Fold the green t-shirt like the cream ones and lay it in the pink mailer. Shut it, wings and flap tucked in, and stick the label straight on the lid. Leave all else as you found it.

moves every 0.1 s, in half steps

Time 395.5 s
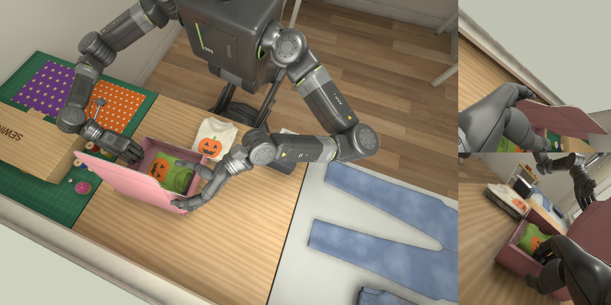C569 R411683318519597487591477465025t515528624i521567625m504569625r488568622l472571609e379644406 L466630276403519516509465593083t515502624i521404626m504404625r488398622l471404607e588638306

Rt500499500r500499500l501498500
Ri501500500r500498500l501497500
Rt500504500i500498500m500498500 Ll502493497
Rt501510498i500495499m500497500l500498500
Rt501513496i499493498m500496499
Rt500496501i500500501m500497500 Ll503495498
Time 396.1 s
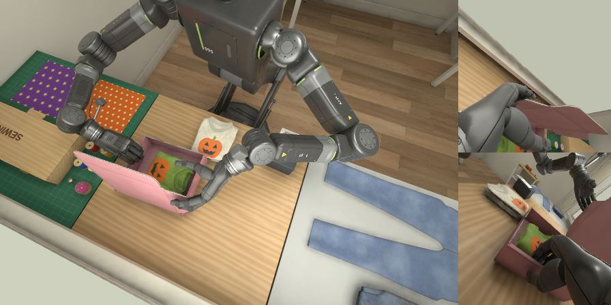C569 R411683318519597487591477465013t516537622i521563624m504567625r488566622l473568609e379644406 L466631276403519516509465593083t515502624i521404626m504404625r488398621l471404607e588638306

Rt499496501i500501500m500501500r500495500l500496500 Ll504496498
Rt500500501i500498500m500499500 Lr498510501
Rt501511497i500494498m500498499r500498500l500498500 Ll503494497
Ri500494498m500497499r500498499 Ll502493497
Rt500508498i500495499m500497500r500497499l500497500 Lr498509502
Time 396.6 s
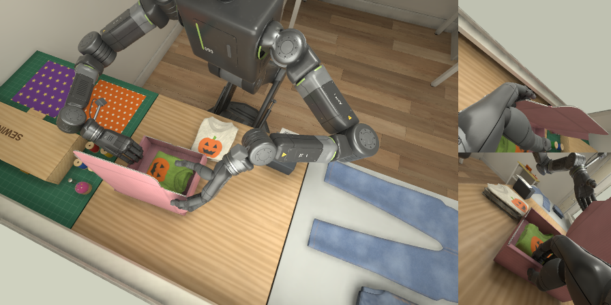C569 R411683318519597487591477466008t516540622i521561624m504564624r488563622l472564610e379644406 L466630276403519516509465593083t515502624i521404626m504404625r488399621l471406607e588638306

Rt500503499i500496499m500499500r500498499 Ll502493497
Rt500505498i500495499m500499500 Ll502493497
hold
Rt501507498i499494499m500498500
Ll503494497
Lr499509501
Rt500508498i500493498m500498500l501498499 Ll504495498
Rm500498499 Ll504496498
Rt501509497
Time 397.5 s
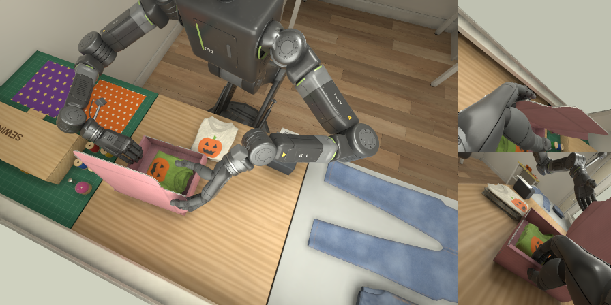C569 R411683318519597487591477466006t516540623i521560625m504562625r488563621l473562609e379643406 L466631276403519516509465593083t515502624i521404626m504404625r487399622l471406607e588638306

Rm500497499l500499500 Ll503494497
Ri500493498l499500500 Ll503493497
Lr499507501l502492496
Ll502492496
Ll503493497
Ll503494498
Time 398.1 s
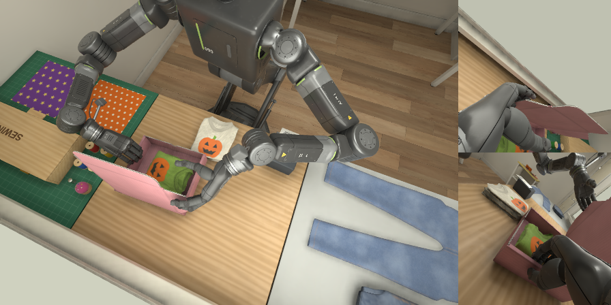C569 R411683318519597487591478466006t516540623i521560625m504561625r488563621l472563609e379643406 L466631276403519516509465593083t515502624i521404626m504404625r488399622l470405607e588638306

Ll504495498
Ri499492497r500499500l501499500 Lr499508501l503494498
R497498502 Ll503494497
R491498504 Ll503495498
R484498506500502500500 Ll503494498
R480498506 Ll504495498
R480498506 Ll504495498
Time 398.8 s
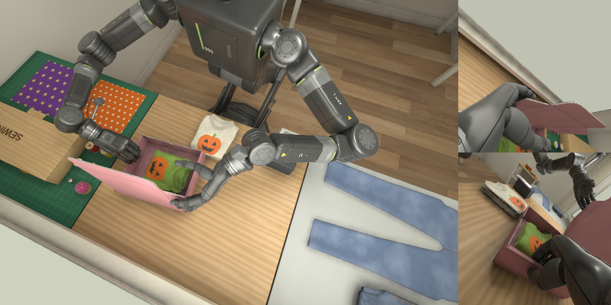C569 R409683319519597487591478465006t515540623i521559625m504562625r487564622l472564610e379643407 L466631276403519516509465593083t515502624i521404626m504404625r488399622l471406607e588639306

R479498504500502500500 Lr499507501l504496498
R479498504500504500500 Ll503494497
R476498499 Ll504494498
R475498495500504500500t503510497i500495499r500496499 Ll504494498
R474498491500504500500 Ll504494498
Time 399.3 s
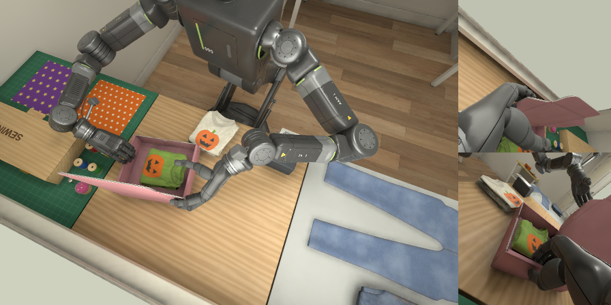C569 R404683318519597487591478464007t514539623i521558625m504562625r487566623l473566610e379643406 L466631277403518517509465593083t515502624i521404626m504404625r488399622l471409608e588639306

R476498489500506500500 Ll503492497
R479498490 Lr499506500l502491496
R484498491t505512496r501493498l499496499 Ll501490496
R486498490 Lr499505500l502491497
R486500490502504499500 Lm499501500l502491497
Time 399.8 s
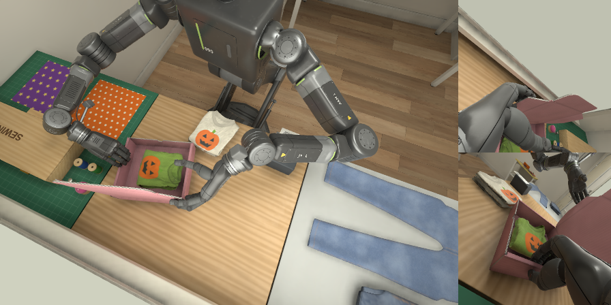C569 R400682315519597486590478464007t513538623i521558625m504562625r488567623l473567610e380642403 L466630277403518517509465593084t515502624i521404626m504403625r487399621l471409608e588639306

R486500490502506499500 Lm499502500
R487500492
R489500495t507512496i500498499l498496500 Lr499506501l500489495
Lm500503500l500490495
Ll500489495
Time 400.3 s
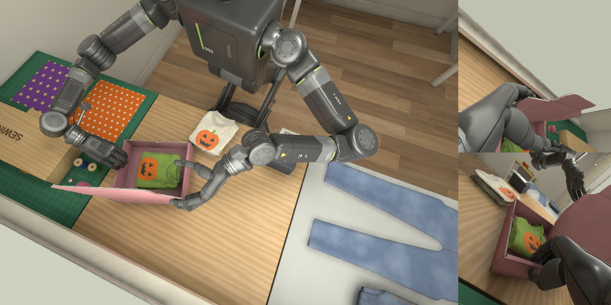C569 R398682313519597486590477463007t513538623i521557625m504563625r488568623l473569610e381642400 L466630277403518517510465593084t515502624i521404626m504403625r487398621l471408608e588639305

Lr500506502l500489495
Rt508512496l497495499 Lt500501500i500498499m500502500r500505502l500488495
L498498497501496497500l499487494
Rt509513495 L488496493502494499500i500499500r500505501l499487494
L477494491503492498500t500502500i500498500m500498500r500498500l501497498
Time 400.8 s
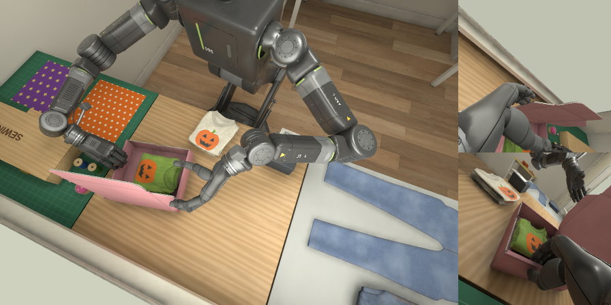C569 R398683313518597486590478462007t515538623i521558625m504562625r488565623l472565609e380642401 L465630276403518515507465593085t515503624i521403625m504404625r487402623l470396603e586639305

Ri500496498r500494498 L474496491503490498500t500500501i500501500m500499500r501497499l502505503
L474494491505490497500t500502500i500498500m500497500r501493499l502503502
Ri499495499l498500501 L476494492506490498500t500501500i500499500r501495499l501502501
Ri499495499 L473494492504492499500t500503499i500496500m500497500r500493499l500499499
Rt505512496l499500501 L473496492504492499500t500501500i500499500r500497499l500499500
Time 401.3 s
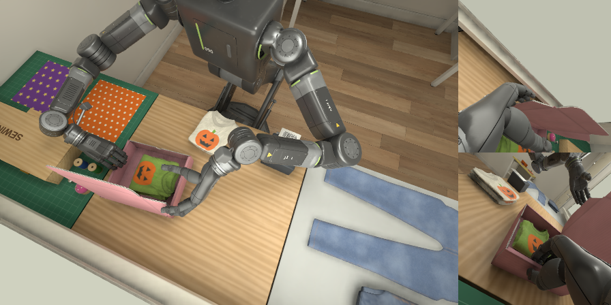C569 R397683313519597486589477461006t517539623i521559625m504561625r488563622l471564609e380642401 L459629272402520508499461592091t515506624i521400625m504399625r488394622l472401605e577643301

Rr500497499l500498500 L474496491504492499500t500503500i500497500m500497501r500496499l500497499
L476494492506490498500t500501500i500500501m500500501r500499500l500498499
Rt504512496l501497500 L476496492506490498500t501503500i500498500m500498501r500499500l500497499
L474496491506492498500m500501500r500501501
L474494491504492499500t500503499i500497499m500499500l499497498
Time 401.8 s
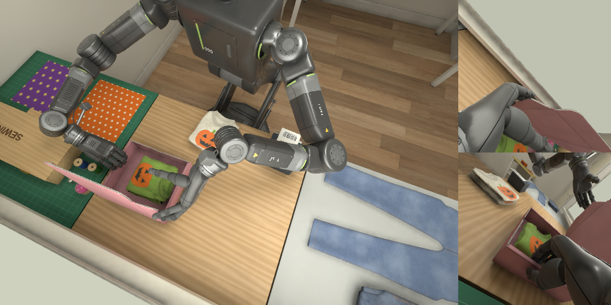C569 R397683313519597486589478461006t518539623i521559625m504561625r488562622l471561610e380642401 L453629269402521501492457590096t515510624i521397625m504394626r488389620l472398604e567644298

L474494491504492499500t500501500i500498499r500503501
Rt502512496i500493498l501499500 L473494492504492499500t500502500i500497499m500499500r499504501
Rl501497499 L473496492506492498500i500498499r499505501l501500500e462496489
L481498496504494499500r499505502l501501501
L490498499m499500500r499506502
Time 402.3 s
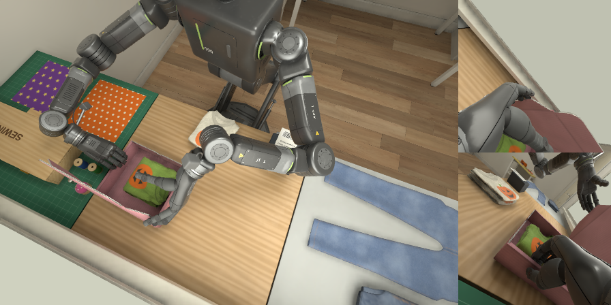C569 R397683313519597487589477461006t518539623i521559625m504560624r488561621l472559609e380642401 L447628266403522495485454588096t515512623i521395624m505393625r488390621l472396602e558644295

Rt500511495r500499500 Lr499506502l500499500
Lm500501500r499506502
Lr499506502
hold
Lr499505501
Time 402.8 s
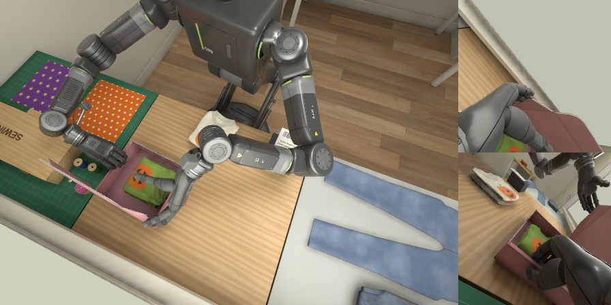C569 R397683313519597487589477461006t518539623i521559625m504560624r488560621l472558609e380642401 L447628266403522495485454588096t515512623i521394624m505393625r487394622l472397603e558644295

Lm499501500
hold
Lm498501500
Rt499512496r500499500
Lr500502501
hold
hold
Lr501502500
Lm498502500
hold
hold
Lm498502500r501501501
Rt498512496i499493497m501500500r500499500 Lr502501501
hold
hold
Lm498503501r502501500
Lm498504501
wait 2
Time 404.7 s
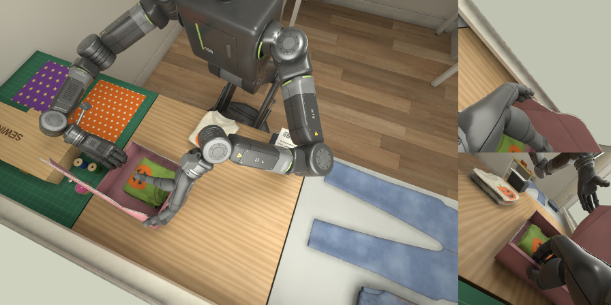C569 R397683314519597487589477461006t517539623i520559625m505560624r488559622l472558609e380642401 L447628266403522495485454587096t515512623i521394624m504393625r487394622l472397603e558644295

hold
hold
Lr502500500
Lm498504500
hold
hold
Rt497512495m499500500
Lr501499500
hold
Lm498504501
hold
hold
hold
Rm500498500
Lr501499499
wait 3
Lr501499500
hold
L506498501
L513498498
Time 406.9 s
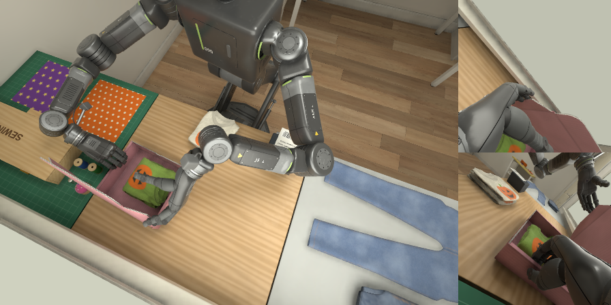C569 R397683314519597487589477461006t516539623i520560625m504560625r488559622l472558609e380642401 L447628266403522495485454587096t515512623i521394624m503394625r488393621l472397603e558644295

L519498497
L521496496
L523496494m500502500
L520496494r500501501
L515498497m501501500
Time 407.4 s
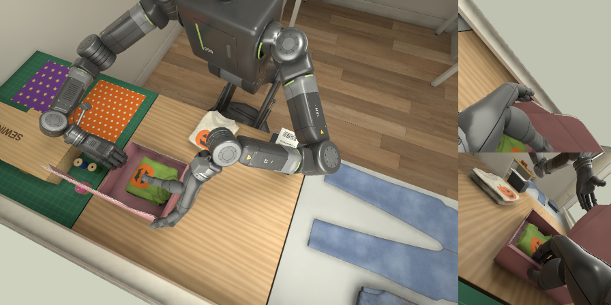C569 R398683313519597486589477461006t515539623i520559625m504560625r487560622l472559609e380642401 L452628264403522495485454587096t515512623i521394624m503397626r488393622l472397603e563644296

L507498500m501500500r499501500
Lm501499500
Lm501498499
Lm500497499
Lm500498500
hold
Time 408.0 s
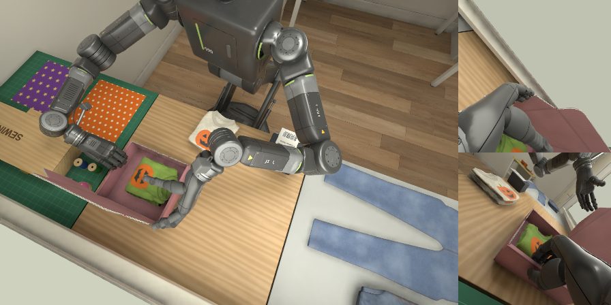C569 R398683313519597486589477461006t515539623i520559625m504560625r487560622l472559609e380642401 L452628264403522495485454587096t515512623i521394624m504394625r487393621l472397603e564644296

hold
hold
hold
hold
hold
hold
hold
hold
hold
hold
hold
hold
hold
hold
Ri500494498m500499499r500497499l501499500
hold
hold
hold
hold
hold
hold
hold
hold
hold
hold
hold
hold
hold
hold
Rt500512495l500498500
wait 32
Rt500512496m500499500r501496499l501498499 L499492513487500492500t500499501i500501501m500501500r500501500
L498486523473500484500m500502500l499500500
L497482531462502479500r500501500
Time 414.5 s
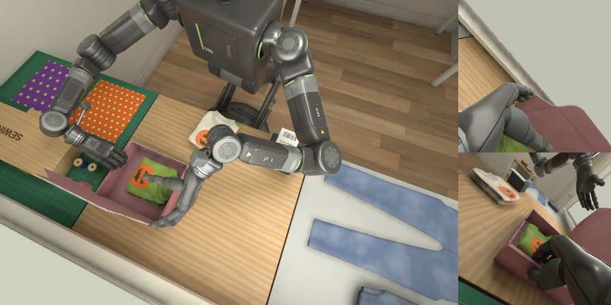C569 R398683313519597486589477461006t516539623i521559625m504561625r488560622l472559609e380642401 L452627266404526493483462591096t515511623i521395624m504395625r487394621l472397603e563643296

L496484529462502479500t500499501i500502501m500502500r500501500e487482492
L494484531464502478500m500501500r500501500
L495482532464502478500t500498501m500501500r500502500l500499500
L495482532464502478500m500501500
L497484531462502479500t500498501i500501500m500502500r500502500
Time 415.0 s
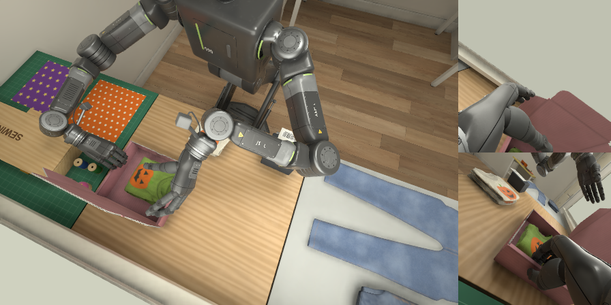C569 R398683313519597486589477461006t516539623i521559625m504560625r488560622l472559609e380642401 L451624273410540484481495598096t515509624i521397625m504396625r488396621l472398604e559639294

L495484532462502479500t500495501m500501500
L495484532462502479500t500499500m500502500r500501500l500499500e480482492
L495484532464502478500t500498500i500497499m500501500r500501500l500501501e480480492
L493486529464502478500t500494501i500499500m500503500r500502500e478480493
L484486520465502480500t499500500i500497499m501500500l500502501e474484493
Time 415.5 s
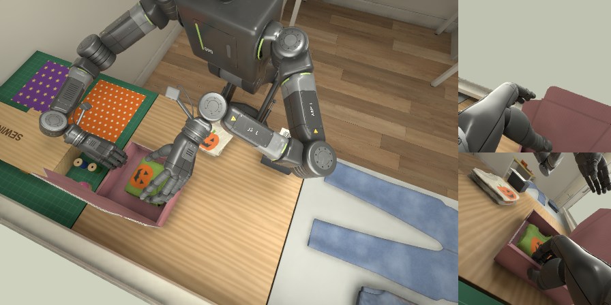C569 R397683313519597486589477461006t516539623i521559625m504560625r488560622l472559609e380642401 L450621279417549472485529595089t515505625i521402627m504399625r488398621l472399604e555635292

L474490508465502480500t500497501m500501500r500502500e469486494
L468490499466502482500t500503499i500496499m500501500
L467492498466502482500t500501499i500499499m500502500l500501501
L468490499466500482500m500502500r500501500
L468492499466500482500t500500499i500502499m500502500r500502500l501502501
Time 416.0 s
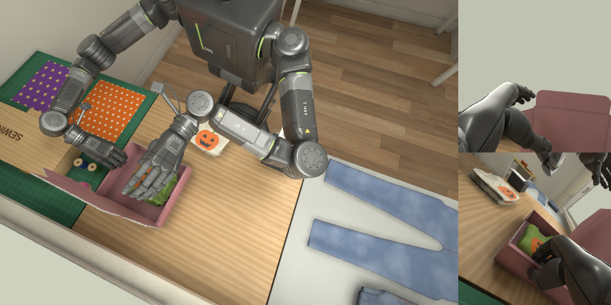C569 R397683313519597486589477461006t516539623i521560625m504560625r488560622l472559609e380642401 L443620279425552458493556582088t515505624i521401626m504401625r488400621l472401605e547632291

Rl499499500 L468490499465502480500t500495501i500499500
L470492498468502481500t500499500i500501500m500502500r500502500e476480497
L468492499468502481500i500502500e476478497
L468492499468502481500t500501500i500502500l500501500e476480499
L468492499465502480500t500497500i500499500m500501500r500501500e476484499
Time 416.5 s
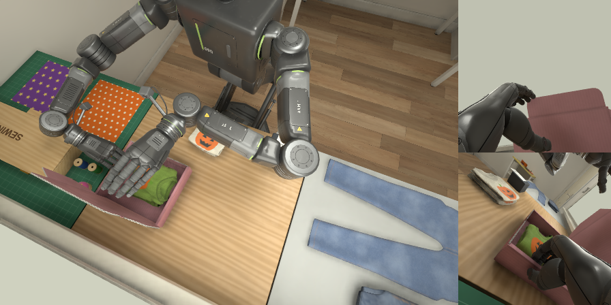C569 R397683313519597486589477461006t516539623i521560625m504560625r488560622l471559609e380642401 L435618278433550445505577563085t515503624i521403626m504403625r488403621l473402606e541628290

L468492499466502482500t500498500i500502500m500502500r500502500l500501501e477484498
L469494497466502482500t500496500i500502500m500501500
L467492498466502482500t500499500i500501500m500502500
Rl501498500 L470492498466502482500t500498500m500501500
L469494497469502482500t500501500i500502500m500502500r500501500
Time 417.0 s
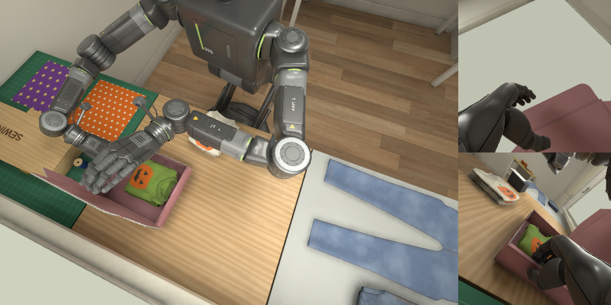C569 R397683313519597486589477461006t516539623i521560625m504560625r488560622l472559609e380642401 L427617277440542432520590539080t515500624i521404626m504405625r488404621l473404606e535624290

L470496487479502487500t500497500i500501500m500501500l500501501
L471498474t500492500i500503500m500502500r500502500e481490503
L472500466t500499500i500499500m499500500e482494502
L471500464i500501500m500501500l500501500e481496503
L471502464i500502500m500501500e479502504
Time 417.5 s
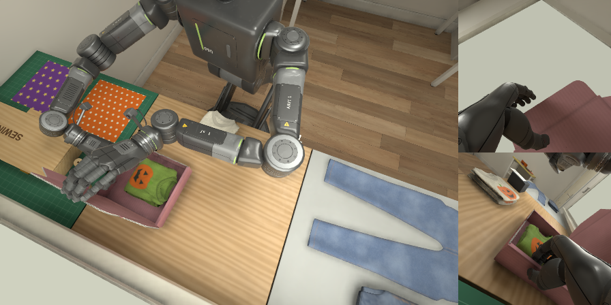C569 R397683313519597486589477461006t516539623i521560625m504560625r488559622l472559610e380642401 L420616271442539429525592530074t515496625i521406626m504407625r488406621l473406608e531622291

L472500466t500502500e479500504
L484500479
L494498492
L501496502498500501500
hold
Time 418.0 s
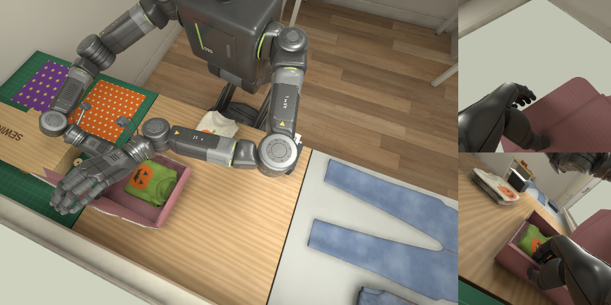C569 R397683313519597486589477461006t516539623i521560625m504560625r488559622l472558610e380642401 L416617266442539429525592530076t515499624i521408626m504408625r488406621l474410609e528622291

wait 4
L503498501
hold
hold
L503500501i500499500r500503500l499498500
L504502499t500493500i500502500m500502500r500506500l499501500
L504504499t500498500i500501500r500503500
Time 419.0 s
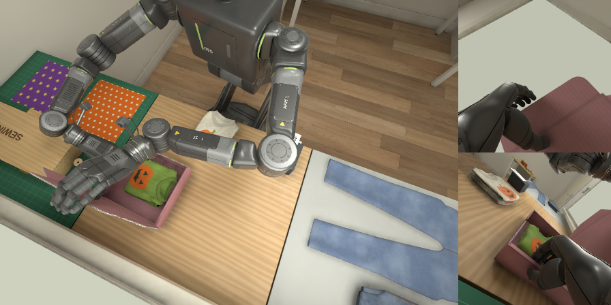C569 R397683313519597486589477461006t516539623i521560625m504560625r488559622l472558610e380642401 L416617266442539429525592530074t515497625i521408626m504408625r488409621l473409608e528623291

L502504499t500496500i500503500m500505500r500505500l500504501
L502504499t500496500i500503500m500505500
L502504499i500506500m500505500r500505500l500504500
L503504501t500496500i500503500m500505500r500504500l500503500
L503504501t500497500i500504500m500504500
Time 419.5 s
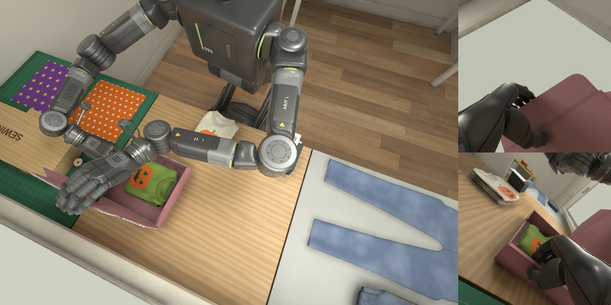C569 R397683313519597486589477461006t516539623i521560625m504560625r488559622l472558610e380642401 L416619265442539429525592530063t515492625i521413626m504414625r488415621l473415609e528624291

L502502503496500505500i500504500
Ri500495499l501499499 L503500505489500509500t500495500i500502500
L504500507486500512500t500499500m500501500
L504500507486500512500t500498500i500501500m500501500r500501500
Rt499512495i500494498 L503502508486500512500t500494500i500504500m500503500
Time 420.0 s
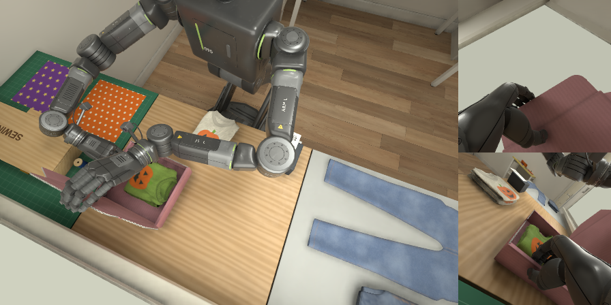C569 R397683313519597486589477461006t516539623i521560625m504560625r488559622l472559609e380642401 L416619266440530426519595523055t515488625i521417626m504418625r488417621l473415609e528628292

L503502508486500512500t500499500i500499500m500501500r500502500l500502500e493514504
L503504508486500512500t500496500i500501500r500504500l500505500e492512503
L504502507486500512500t500495500i500503500m500501500l500504500
L507506510t501496500m500500499r499502500l500502500
L508508512t501501500i500501500m500498500r499497500l500498500
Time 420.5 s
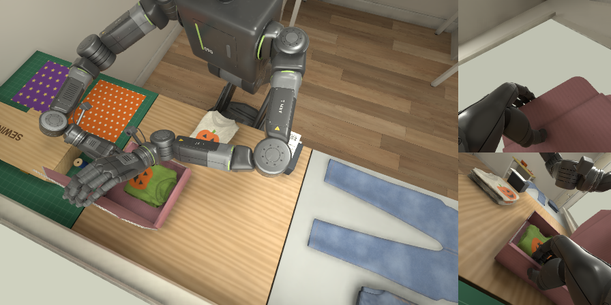C569 R397683313519597486589477461006t516539623i521560625m504560625r488559622l472558609e380642401 L416620267438517424511599513053t514486625i521416626m504420625r488421621l472417609e527631292

L508510516500500500500t501505500i500499500m500496500r500494500l501499500
L508512516502500499500i500500499l500498500
L509516518505500497500t500509499i500499499m500496500r500494500l500497500
L512520518507500493500t500505500r500497500l500498501
L513524520509500492500t500505500i500498501m500495500r500495500l500498500
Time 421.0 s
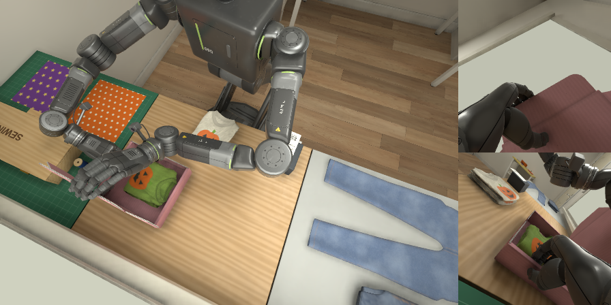C569 R397683313519597486589477461006t516539623i521560625m504560625r488559622l472558609e380642401 L418622271438518424512598514065t515492624i521411625m504415625r488414621l472409608e528632292

L512524521509500492500l501502501
L507522514i501504501l500502501
Li501508501l500504501
Li500510501l500506502
Li500512501l499505502
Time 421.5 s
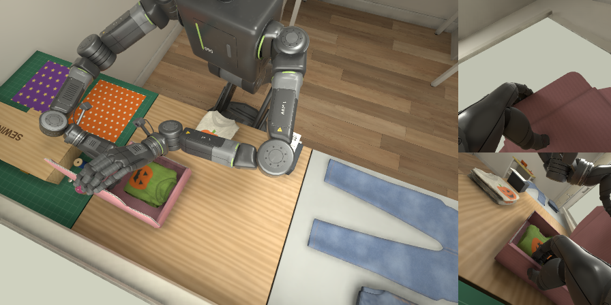C569 R397683313519597486589477461006t516539623i521560625m504560625r488559622l472558609e380642401 L420624275439523424515597517074t515496625i521404624m504411625r488410621l473404606e529633292

Li500513501l499508503
L499514496501500502500i500514501
L497516492496500505500i500515502l500511504
L495518489493500507500i500515502l500511504e493510504
L494518487491502508500i500515501
L494520487489502509500i500516501l499510503
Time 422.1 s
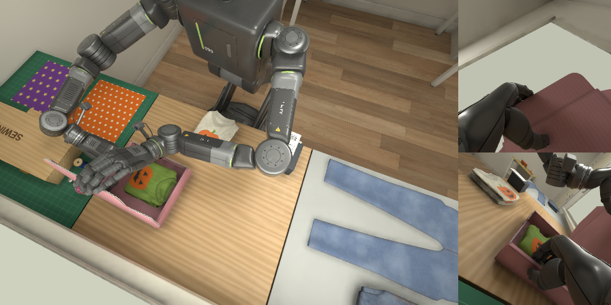C569 R397683314519597486589477461006t516539623i521560625m504560625r488559622l472558609e381642401 L419623274438515423510599511072t515496625i521408625m504411625r488410621l473406607e528634293

L492522488489502509500l499510503
L492524488491502508500i499514500
L493526486494502506500i499514500
Rr500496498l499500500 L492526484496502505500
L492528484497502507500
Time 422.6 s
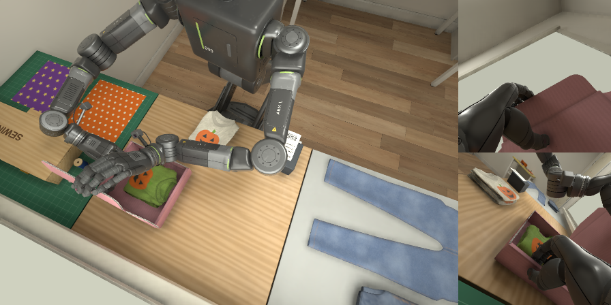C569 R397683314519597486589477461006t516539623i521560625m504560625r488559622l472559609e381642401 L418622271438502422502600500070t515496625i521410625m504411625r488410621l473407608e526636294

L492528484497502507500l498510503
Rr500497499l501499500 L492528484497502507500
L492526484496502505500
L493518486496502508500l498507502
L497508492496502508500i500504500l498506501
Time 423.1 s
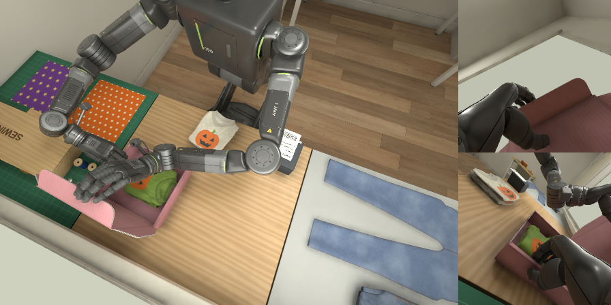C569 R397683313519597487589477461006t516540623i521560625m504560625r487559622l472559609e380642401 L416625268437495422498600495066t515496625i521420626m504411625r488410621l472415610e523638295

Li500501500
L502504499i500499500l499502500
Li500497500
Li501495500l499499499
Li501494500l499498499
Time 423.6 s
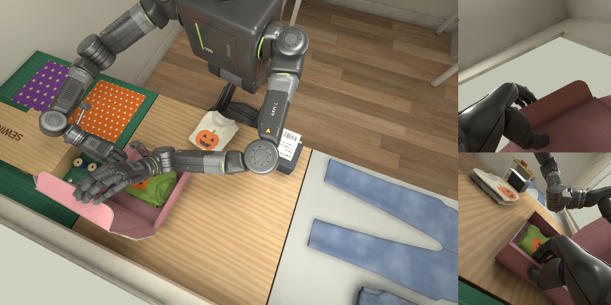C569 R397683313519597486589477461006t516540623i521560625m504561625r487559622l472559609e380642401 L416625268437492423496600494067t515496625i521416626m504411625r488410621l472416611e522639296

L504510507507500496500i500494500l500497499
L509516513512500492500l500497499
L512520518513500491500i500497500l500497499e514500496
L511520517513500491500l501498499
L509520513513500491500l501497499
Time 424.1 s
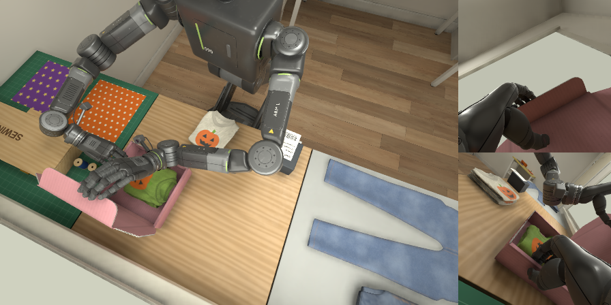C569 R397683314519597486589477461006t516540623i521560625m504561625r487559622l472559609e380642401 L418629271437502422502600501070t515496625i521410626m504411625r488410621l473410609e525639295

L507520510515500490500l501497499
L506522508515500490500
L506520508512500489500i500503500l500501500
L504520507512500489500
L504518502514500488500i499504500m500503500
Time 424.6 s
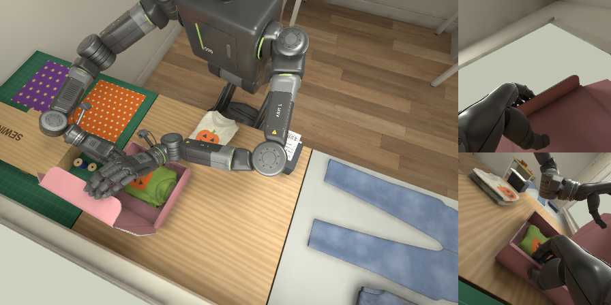C569 R397683313519597486589477461006t516540623i521560625m504561625r487559622l472559609e380642401 L419633273438514423509599510073t515496625i521408625m504408625r488409621l473408608e528639294

L503518501515500490500i499505500r500502501l499502501
L503518501514500488500m500504500l499500500
L502516499512500489500i500505500
L502516496511500491500i500505500m500505500r500502500
L499514496510500493500i500505500r500502500
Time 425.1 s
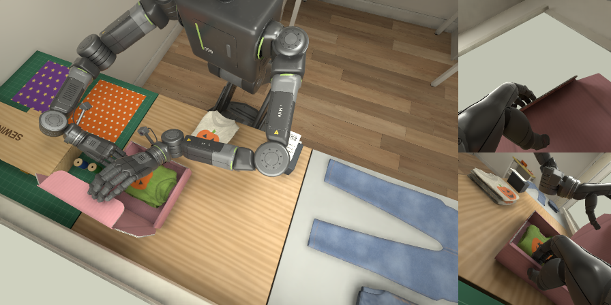C569 R397683313519597486589477461006t516540623i521560625m504561625r487559622l472559609e380642401 L419637273439526425517597520071t515496625i521410625m504409625r487410622l472408608e529639294

L499514496510500493500i500505500r500502500e501492497
L501510497m500505500r500502500
Ll500500501
L502506499503500498500
Li500503501
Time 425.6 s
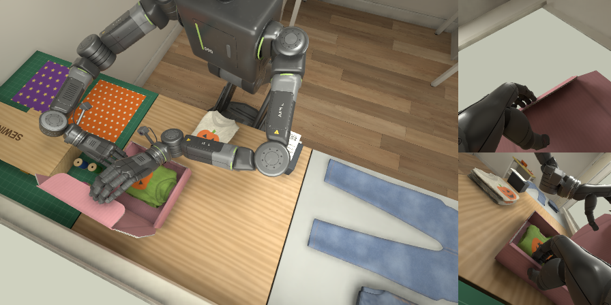C569 R397683313519597486589477461006t516540623i521560625m504561625r487559622l472559609e380642401 L419638273440530426519595523070t515496625i521412625m504410625r487410622l473409609e529638294

Rt499511496i500493498
hold
L502508499502500496500m500505500
L502512496504500495500i500502500
L502514496507500496500
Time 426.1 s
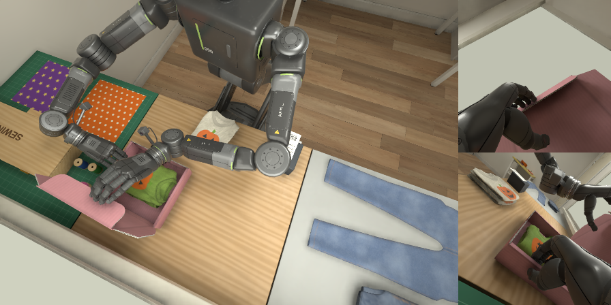C569 R397683313519597486589477461006t516539623i521560625m504560625r487559622l472559609e380642401 L419639272440531426520595524070t515496625i521412626m504409625r487411622l473410609e529638294

L502516496507500496500m500506500
L502516496507500496500i500501500
L502516496507500496500m500508500r500501499
L502504499503500498500
L502492503498500501500i500499500m500508500r500499500
